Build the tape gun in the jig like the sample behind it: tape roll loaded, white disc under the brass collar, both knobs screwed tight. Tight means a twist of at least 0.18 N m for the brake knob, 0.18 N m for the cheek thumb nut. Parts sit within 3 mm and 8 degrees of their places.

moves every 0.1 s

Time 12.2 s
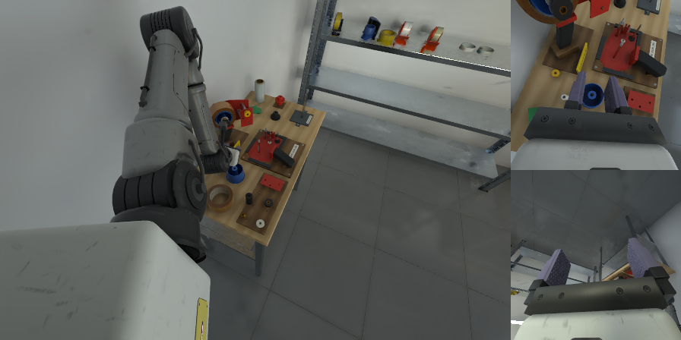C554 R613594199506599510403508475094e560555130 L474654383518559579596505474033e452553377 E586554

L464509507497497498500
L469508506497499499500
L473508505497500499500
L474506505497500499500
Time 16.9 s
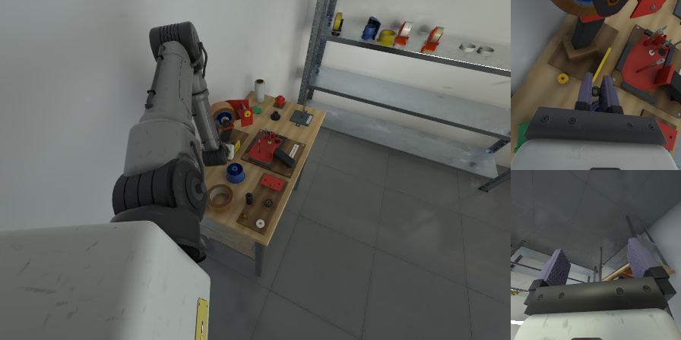C554 R613594199506599510403508475094e560555130 L469668400506563577600500493015e453559378 E586554

L540487535500492500500e497498499
L542491532500491500500
L544493531501491500500
L545494529501491500500
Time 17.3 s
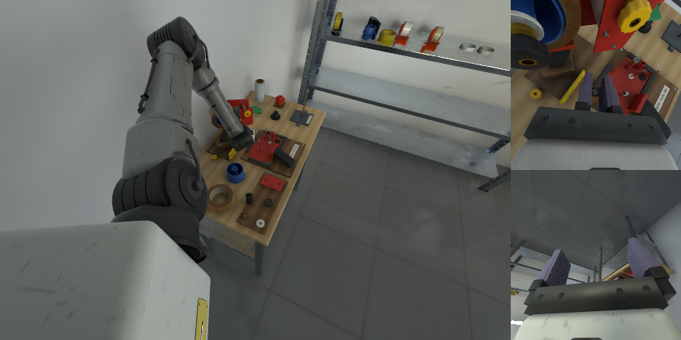C554 R612595200506599510403508477094e558555133 L490664419497563578600500504015e455561383 E586554

L546495529500490500500
L547496528500490500500
L546498527500491499500
L539500523500492500500
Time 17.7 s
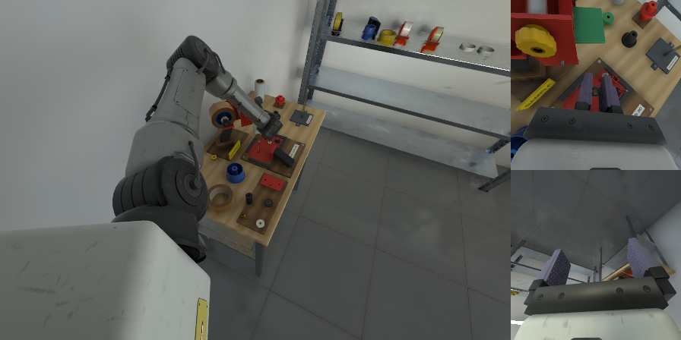C554 R613594199506599510403508475094e560554130 L507661427485563576598500520015e460572379 E586554

L530502518501494500500
L517506510501497500500
L505509504
L500510501
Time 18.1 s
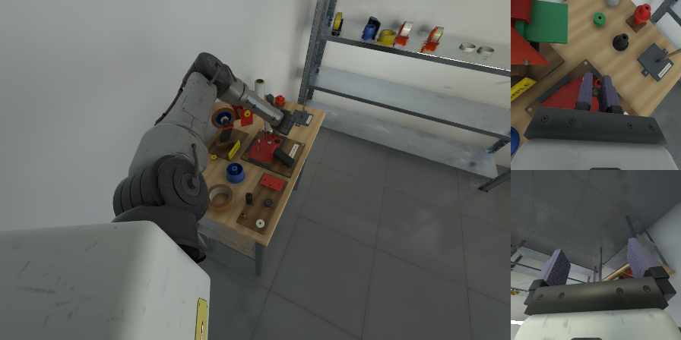C554 R613594199506599510403508475094e560554130 L515664433480563575597500526015e466580379 E586554

L499509500
L500507499
L500506499
hold
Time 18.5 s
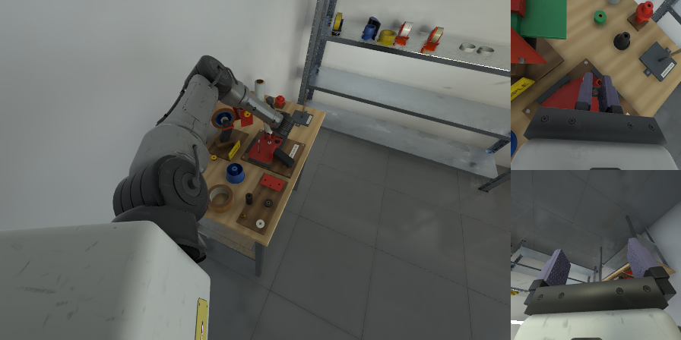C554 R613594199506599510403508475094e560554130 L515666433480563575597500526015e467581379 E586554

hold
L500502499
L500498499
L500496499
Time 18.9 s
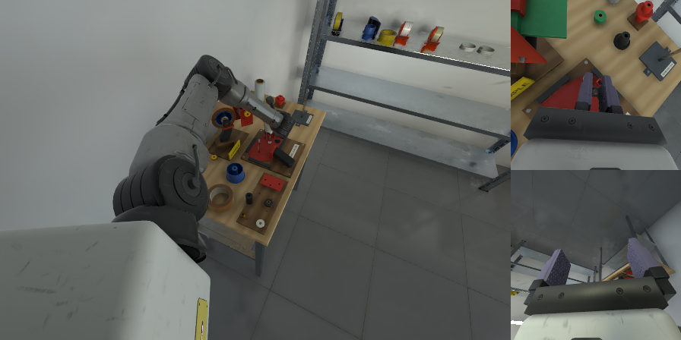C554 R612595200506599510403508477094e558555133 L518666436482563576597500524015e469582383 E586554

L500495501
hold
hold
hold
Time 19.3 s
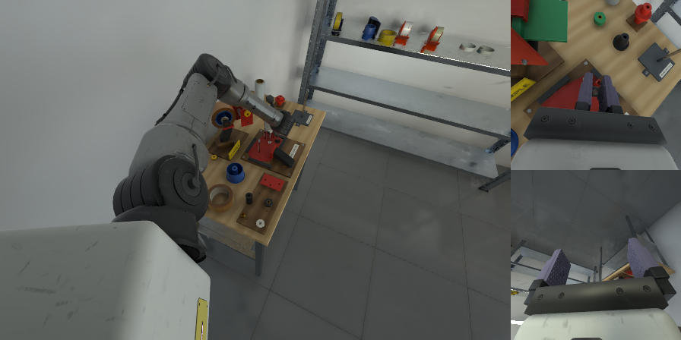C554 R612595200506599510403508477094e558555133 L518665437482563576597500524015e469581384 E586554

L499500499
L499501499500499500500
L499503499
L500505500
